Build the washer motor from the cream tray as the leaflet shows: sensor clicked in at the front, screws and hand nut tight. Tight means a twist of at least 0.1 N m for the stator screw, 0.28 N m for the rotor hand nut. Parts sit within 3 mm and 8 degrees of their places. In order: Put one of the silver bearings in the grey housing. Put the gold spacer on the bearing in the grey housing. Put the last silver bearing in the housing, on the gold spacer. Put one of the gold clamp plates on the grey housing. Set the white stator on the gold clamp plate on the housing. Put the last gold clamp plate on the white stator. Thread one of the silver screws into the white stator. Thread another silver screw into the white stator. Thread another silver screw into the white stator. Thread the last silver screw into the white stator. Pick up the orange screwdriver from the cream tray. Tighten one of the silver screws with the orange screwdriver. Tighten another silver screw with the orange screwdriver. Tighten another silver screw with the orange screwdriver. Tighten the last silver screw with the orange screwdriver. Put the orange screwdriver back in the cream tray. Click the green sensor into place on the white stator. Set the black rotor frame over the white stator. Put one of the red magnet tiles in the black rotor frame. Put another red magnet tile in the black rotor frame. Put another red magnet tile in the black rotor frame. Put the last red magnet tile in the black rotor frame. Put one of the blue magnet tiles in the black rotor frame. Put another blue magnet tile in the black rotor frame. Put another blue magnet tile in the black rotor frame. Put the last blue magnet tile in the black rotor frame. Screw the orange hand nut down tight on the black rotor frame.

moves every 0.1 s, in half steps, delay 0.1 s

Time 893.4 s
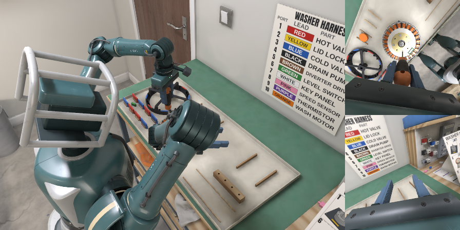C542 R533661397596524515515500401053e506594344 L485662448500600501438501422033e422623486

L496508498499598502500
L497508497501598503500
L501508498500598504500
L497508501498594504500
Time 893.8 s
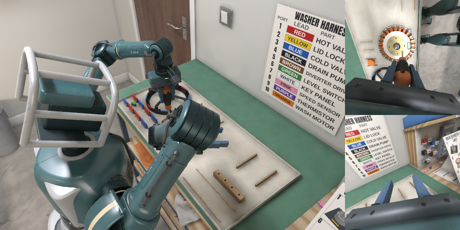C542 R533660397596524515515500401053e506594344 L485661448501600501402501481033e424628487

L499508502498574504500
L496508500499550502500
L500500500500478500500
hold
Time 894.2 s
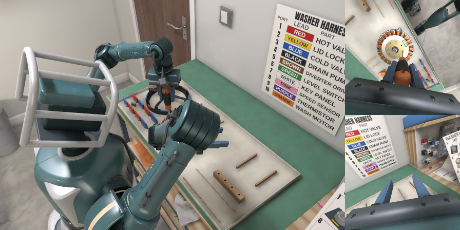C542 R533661397596524515515500401053e506594344 L485661448501600501402501522033e426631488

hold
hold
hold
L500484500500494500500e494476493
L502468501500486500500e488456486
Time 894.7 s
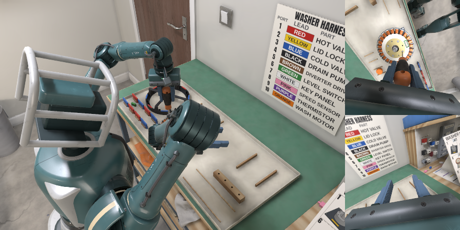C542 R533660397596524515515500401053e506594344 L485661448501600501400501507033e425631488

L504470502500460500500e484446482
L507484505500432500500e487458486
L509494508500412500500e491472490
L509498508500402500500e498480490
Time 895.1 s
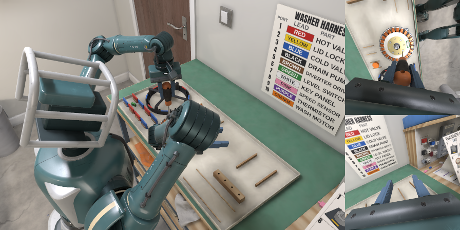C542 R533660397596524515515500401053e506594344 L486657448500600501402500479033e423621485

L510498507500396500500e498480490
L508498506500396500500e498480490
L510498507500396500500e498482490
L510500507500396500500e498482488
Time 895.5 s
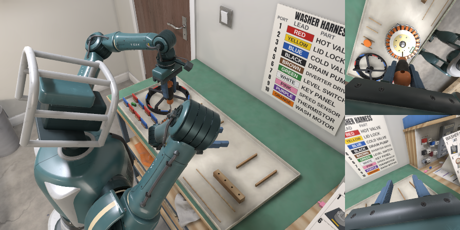C542 R533660397596524515515500401053e506593344 L488656450500600501442500418033e422617483

L510500507500398500500e498480488
L511500505502396501500e498480488
L508500506500396500500e499480487
L509500508500396500500e497480486
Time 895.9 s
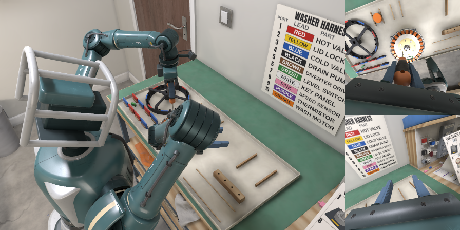C542 R533660397596524515515500401053e506593344 L490656451499600500515500401033e422613480

L509498508500396500500e497480486
L510498507500396500500e500478485
L510498507500396500500
L510500507500396500500
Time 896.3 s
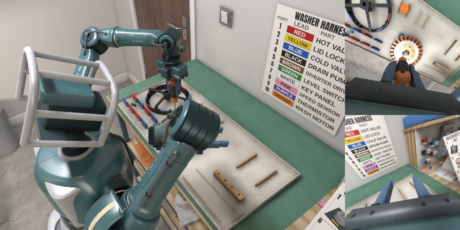C542 R533660397596524515515500401053e506593344 L492656453500600500579500439033e421609477

L511500505502398501500
L511500505502398501500
L509498508500402500500
L508500506500408500500
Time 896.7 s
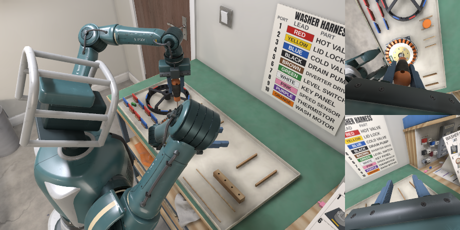C542 R533661397596524515515500401053e506593344 L494656454500600500599500510033e422605474

L507502505500422500500
L505504504500440500500
L503510503500462500500
L502518501500482500500
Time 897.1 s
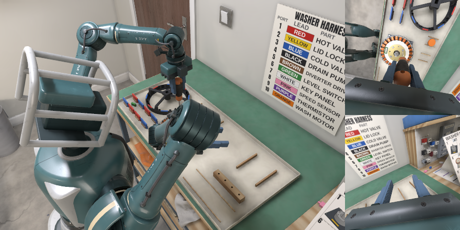C542 R533661397596524515515500401053e506593344 L496657455500600500578500563033e422602471

L501514498500494500500
hold
hold
L500500500
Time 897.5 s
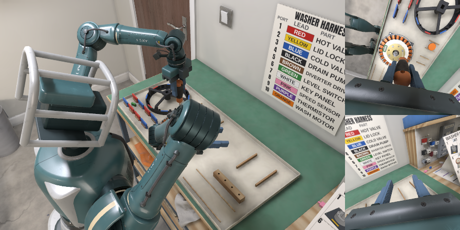C542 R533661397596524515515500401053e506593344 L496659456500600500572500570033e422602471

L499508502
L497516503500506500500
L497516503500540500500
L499512502500576500500
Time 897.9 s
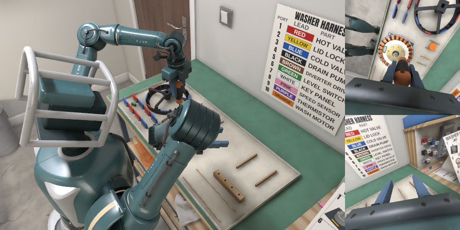C542 R533661397596524515515500401053e506593344 L495661456500600500575500566033e422603472

L499510502500592500500
L499512502500596500500
L500510500500598500500
L502510501499598502500
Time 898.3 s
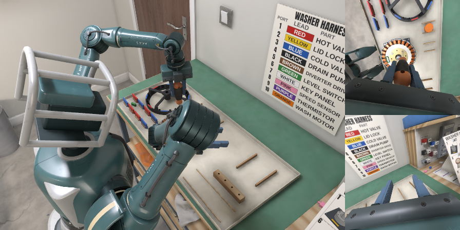C542 R533660397596524515515500401053e506593344 L495662456501600500600499505033e423607476

L502510501499596502500
L502508501499596502500
L498508499500598500500
L497508501498598499500
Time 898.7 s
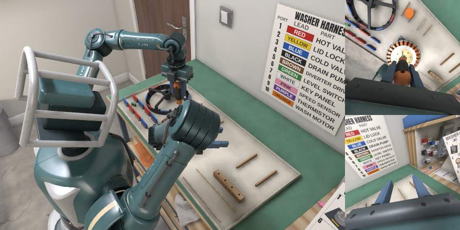C542 R533661397596524515515500401053e506593344 L496662456500600501579500438033e424612479

L500508500499598502500
L500508500499598502500
L500508500499598502500
L498508499499598502500
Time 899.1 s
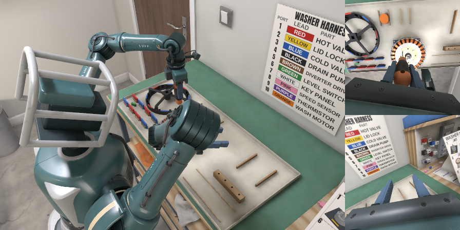C542 R533661397596524515515500401053e506593344 L496662456501600501519501402033e426617481

L498510499499596502500
L498508499499596502500
L497508501499598502500
L497508501499588502500
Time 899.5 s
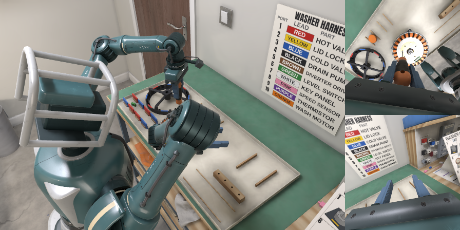C542 R533660397596524515515500401053e506593344 L496661456501600501451501413033e427621483

L499510502498564504500
L500500500500492500500
hold
hold
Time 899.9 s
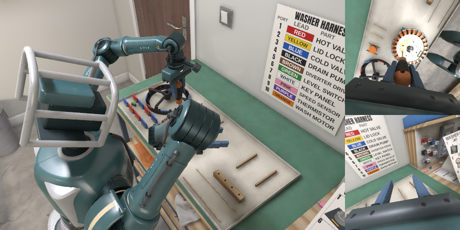C542 R533661397596524515515500401053e506593344 L496661456502600500434501425033e427624484

hold
hold
L500482500500498500500
L500464500500494500500
L500444496500480500500
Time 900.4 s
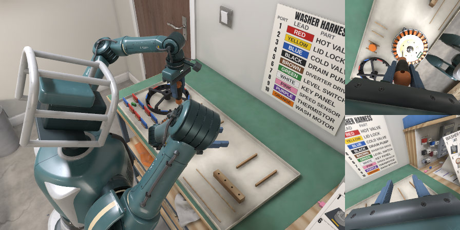C542 R533661397596524515515500401053e506593344 L496660456502600500435501424033e427623484

L498436490500462500500e498450473
L496452483500434500500e491442470
L493476480500412500500e491454475
L496494479499402502500
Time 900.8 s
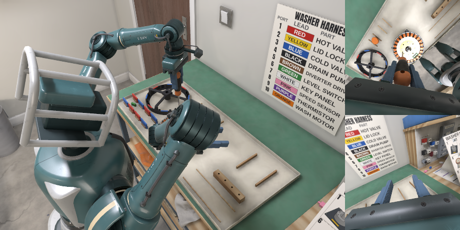C542 R533660397596524515515500401053e506593344 L495649454501600500459501409033e427614479

L496498479499400502500
L495500476500398500500
L493500475500398500500
L497498477499398502500e493468475
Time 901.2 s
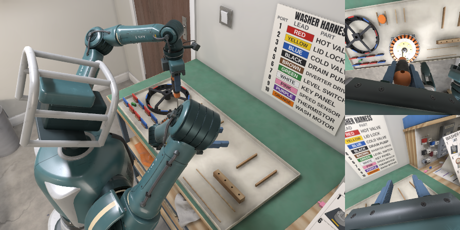C542 R533661397596524515515500401053e506593344 L494648449501600501531501405033e425609476

L498498475499400502500
L496498474500400500500
L495500476500400500500
L495500476500398500500
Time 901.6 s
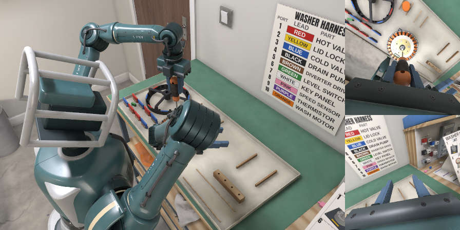C542 R533661397596524515515500401053e506593344 L493648444500600501587500451033e424603471

L499500478499400502500
L497506477500408500500
L497516481500418500500
L497534488500442500500
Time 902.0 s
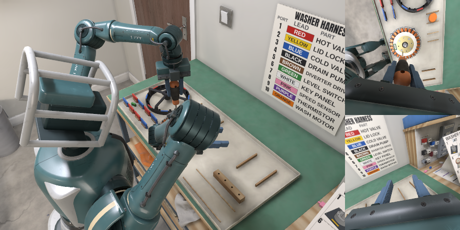C542 R533661397596524515515500401053e506593344 L493649439499600500598501521033e422597466

L496548494498464499500
L498544499
L500530500500496500500
L501514498
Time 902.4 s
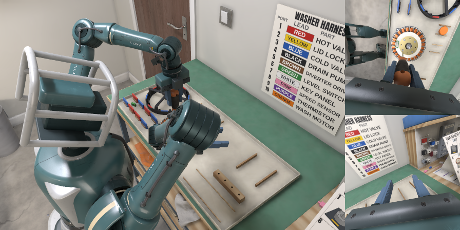C542 R533661397596524515515500401053e506593344 L492657437500600500587500549033e422597465

hold
hold
L500500500
hold
L500508500
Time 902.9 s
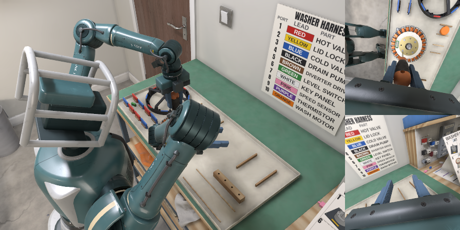C542 R533661397596524515515500401053e506593344 L492659437500600500587500549033e423597465

L497516501500506500500
L497516501500538500500
L499512502500572500500
L502512501500590500500
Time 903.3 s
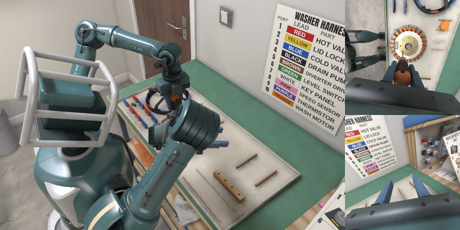C542 R533660397596524515515500401053e506593344 L492662437500600500595500532033e423598467

L501510503498594499500
L501508503498594499500
L501508503498594499500
L500508500500596500500
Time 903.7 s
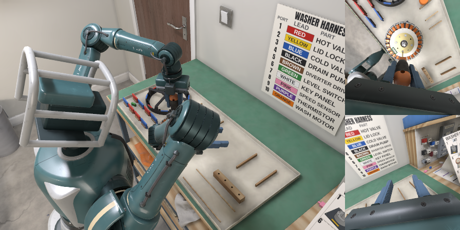C542 R533661397596524515515500401053e506594344 L492662437500600500594500465033e425604472

L501506498500596500500
L501506498500596500500
L501508503497594501500
L501508503497594501500
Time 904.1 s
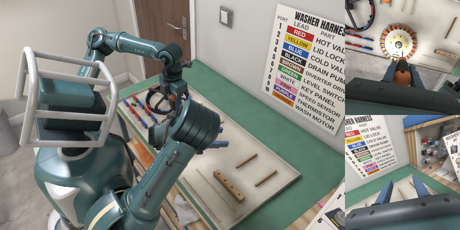C542 R533661397596524515515500401053e506594344 L492662437500600501550501413033e428610476

L497506501498596499500
L499506497500596500500
L498508499500594500500
L500508500499594502500
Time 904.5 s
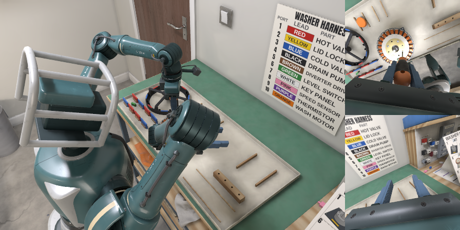C542 R533660397596524515515500401053e506593344 L492662437500600501483501402033e430616479

L499508502497594501500
L498510499499596502500
L498510499499596502500
L498508499499594502500
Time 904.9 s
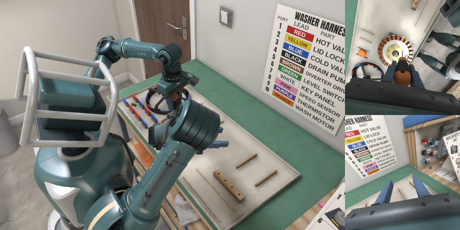C542 R533660397596524515515500401053e506593344 L492662437501600501424501435033e432621481

L497508501499594502500
L497508501499596502500
L499510502498596504500
L499508502498598504500
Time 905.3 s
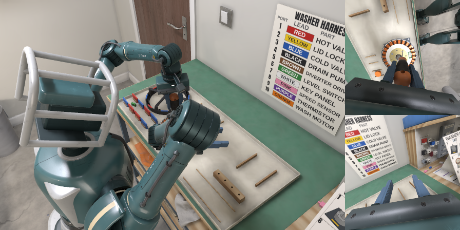C542 R533660397596524515515500401053e506594344 L492662437501600500400501498033e434626482

L497508501499594502500
L500500500500468500500
hold
L502500501
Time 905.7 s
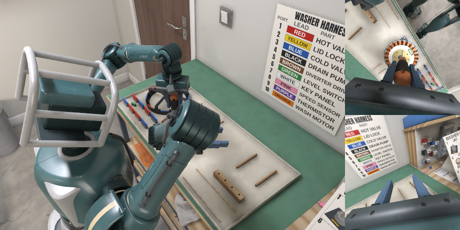C542 R533661397596524515515500401053e506594344 L492661437501600500401501516033e435629482

hold
hold
L504488500500492500500e494476493
L512476497500484500500e494458484
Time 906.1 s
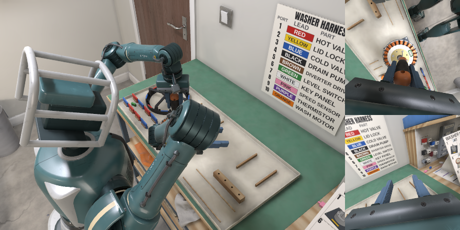C542 R533660397596524515515500401053e506593344 L492661437500600500400500510033e435628482

L526474489501464498500e508460475
L543474481502444494500
L564476473502424490500
L569498475500410496500
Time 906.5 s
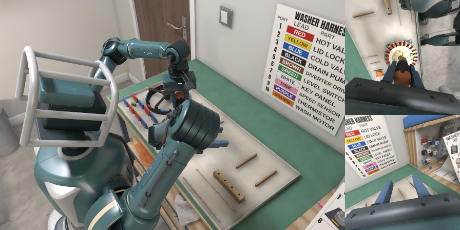C542 R533660397596524515515501401053e506593344 L499658435500600500402500479033e438621477

L573508477500404500500
R499500502 L572506474500402500500
R489500511 L573504472500404500500e550484439
R478500527 L569504475500408500500
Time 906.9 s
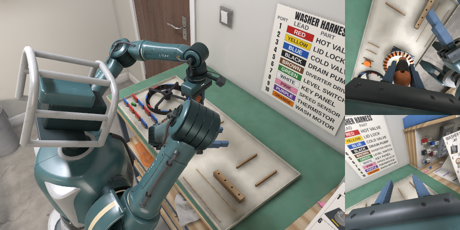C542 R533660397596524515515500401053e506593344 L514659429500600500439500420033e448618467

R463500547 L561504478500418500500
R449498563 L554504480500428500500
R441496573 L544502484500440500500
R445498574 L534502486500452500500
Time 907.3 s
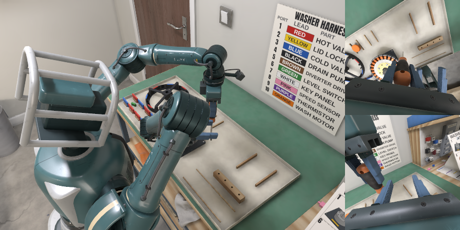C542 R524660408596524515515500401053e502595353 L527660425500600500493500400033e457617455

R475504563 L524502490500468500500
R508508549500498500500 L516502494500480500500
R525510528 L510500498500490500500
R523506512
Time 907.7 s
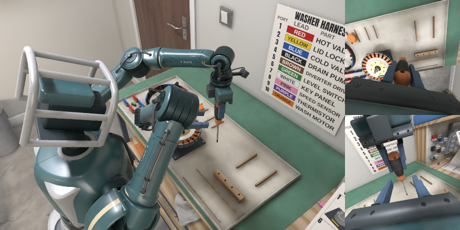C542 R521661420596524515515500401053e497598364 L531660423500600500515500401033e462618449

R514504504
hold
hold
hold
R512500503
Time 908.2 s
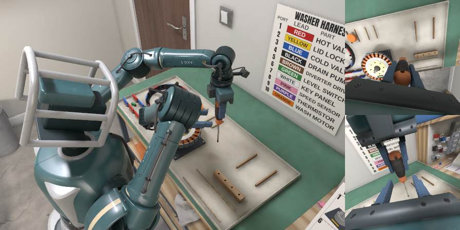C542 R523662421596524515516500401053e498599364 L532660423500600499516500401033e462618448

R527504507
R535508509
R535508509
R530506506
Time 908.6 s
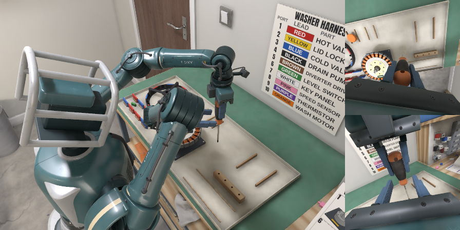C542 R528663422596524515515500401053e500600364 L532660423500600499516500401033e462618448

R523506503
R513504501
hold
hold
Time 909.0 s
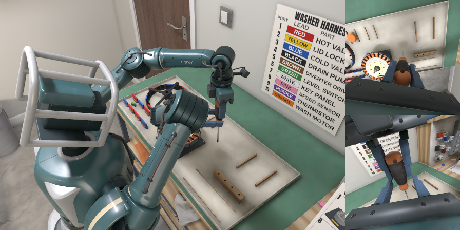C542 R533664423596524515515500401053e502601363 L532660423500600499516500401033e462618448

R500500500500500500460
R500500500500500500460
R500500500500500500460
R500500500500500500460
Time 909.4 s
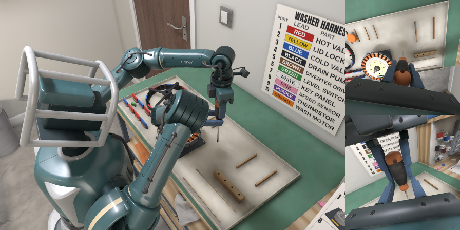C542 R533664423596524515515500401038e502602363 L532660423500600499516500401033e462618448

R500500500500500500467
hold
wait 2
L500500500502500501519
hold
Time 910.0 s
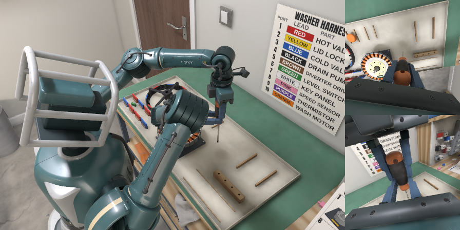C542 R533664423596524515516500401029e502602363 L532660423500600499516499401033e462618448

hold
hold
hold
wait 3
L498482499
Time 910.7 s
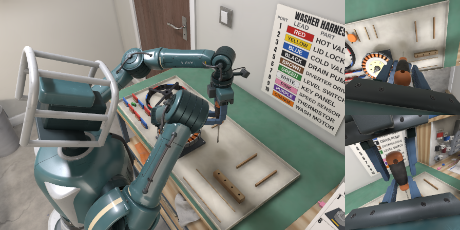C542 R533664423596524515515500401029e502602363 L532660423499600500516500401052e462618448

L498460499
L498430499
L497410503
L477410523
